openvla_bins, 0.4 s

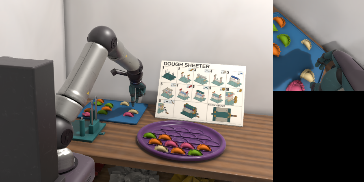R -12 56 1527, -3 96 28, 16 -27 95, 40, tips 15 19 124, 24 74 125, 6 74 125, -10 40 66, -21 39 59. Base. Camera 547, 3 -96 -28

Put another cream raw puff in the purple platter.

128 131 131 127 127 128 105 128 128 128 128 128 128 128 128 128 128 128 128 128 128 128 128 128 128
